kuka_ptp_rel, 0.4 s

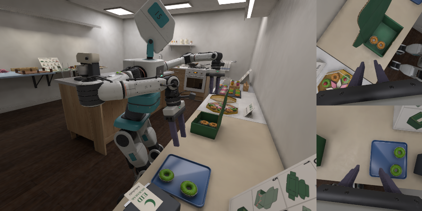R joints 103 96 -99 137 80 -84 58, 342 -379 925, 25 -4 -97, -28 -96 -3, 73. L joints 112 37 -100 85 112 -84 -15, 525 153 1032, 6 -20 -98, -88 -47 4, 35. Torso joints 337. Base. Camera 374 -955 1290, -22 91 -34, 97 25 4

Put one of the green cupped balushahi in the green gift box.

R: PTP_REL {A1 1.08, A2 20.19, A3 -3.42, A4 -4.60, A5 -4.25, A6 5.88, A7 -23.96}
L: PTP_REL {A1 -0.13, A2 -0.11, A3 -0.05, A4 -0.16, A5 -0.04, A6 0.07, A7 -0.07}
